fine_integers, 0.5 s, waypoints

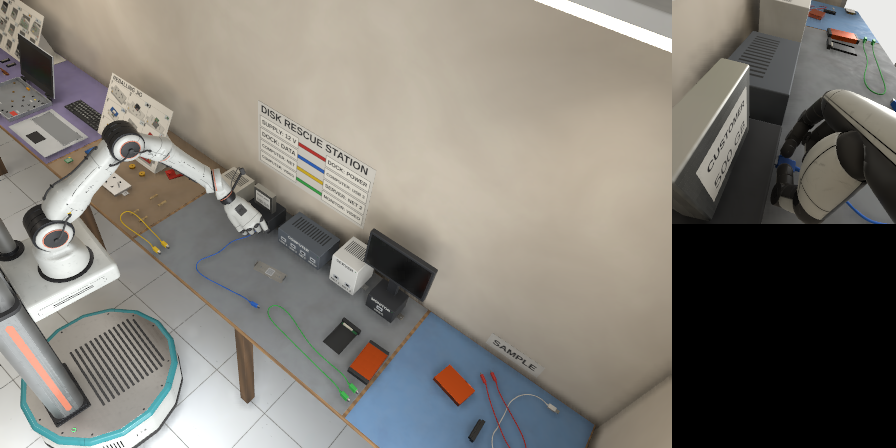R 740 -168 30, 39 3 -92, 0 -100 -3, 1, tips 22 52 154, 26 84 158, 9 64 89, -14 62 79, -32 59 72. Base. Camera -82 -1258 1550, 52 44 -73, 72 -69 11
73954,-16840,3002,-30450,105,-6229,53,2159,5232,15368,2608,8405,15765,916,6424,8885,-1433,6185,7880,-3182,5940,7183,0,0,0

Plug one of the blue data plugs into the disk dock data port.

74580,-16736,3245,-30452,118,-6254,0,2840,7823,13879,3087,5702,13962,918,6413,8860,-1483,6216,7807,-3118,5975,7148,12,0,2
